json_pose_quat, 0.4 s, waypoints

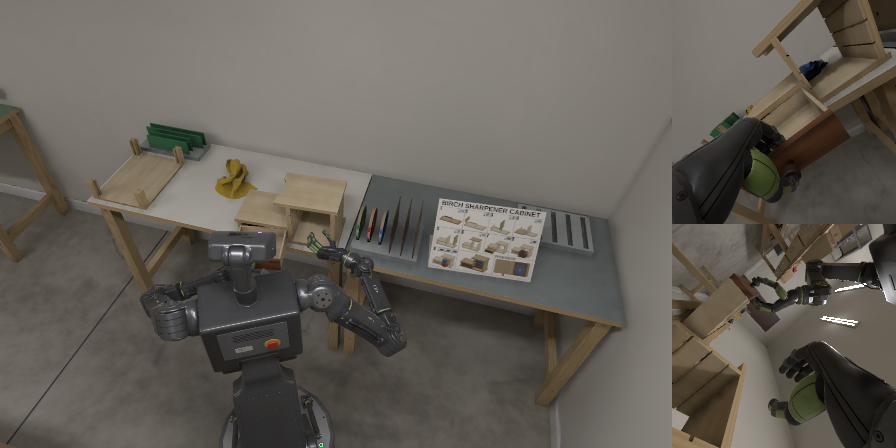R 401 -293 216, 95 18 25, -18 98 -1, 41, tips 15 19 124, 21 75 126, 4 75 125, -13 75 122, -28 77 109. L 448 -34 66, 33 -12 -94, -88 33 -35, 39, tips 15 -20 124, 20 -73 125, 4 -73 125, -12 -75 122, -27 -77 109. Base. Camera -795 -50 1528, 68 -18 -71, -24 -97 1
{"right": {"position": [0.401, -0.293, 0.216], "rotation": [0.788, -0.062, 0.608, 0.069], "gripper": 0.041, "thumb": [0.015, 0.019, 0.124], "index": [0.021, 0.075, 0.126], "middle": [0.004, 0.075, 0.125], "ring": [-0.013, 0.075, 0.122], "little": [-0.028, 0.077, 0.109]}, "left": {"position": [0.448, -0.034, 0.066], "rotation": [0.104, -0.559, 0.810, -0.143], "gripper": 0.039, "thumb": [0.015, -0.020, 0.124], "index": [0.020, -0.073, 0.125], "middle": [0.004, -0.073, 0.125], "ring": [-0.012, -0.075, 0.122], "little": [-0.027, -0.077, 0.109]}, "base": [0.000, 0.000, 0.000]}

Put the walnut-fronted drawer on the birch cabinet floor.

{"right": {"position": [0.401, -0.292, 0.217], "gripper": 0.042, "thumb": [0.015, 0.018, 0.124], "ring": [-0.012, 0.075, 0.122]}, "left": {"position": [0.454, -0.033, 0.067], "rotation": [0.107, -0.544, 0.819, -0.144], "gripper": 0.024, "thumb": [0.015, -0.047, 0.117], "index": [0.021, -0.059, 0.121], "middle": [0.005, -0.066, 0.123], "ring": [-0.012, -0.071, 0.121], "little": [-0.027, -0.075, 0.109]}, "base": [0.000, -0.001, 0.000]}
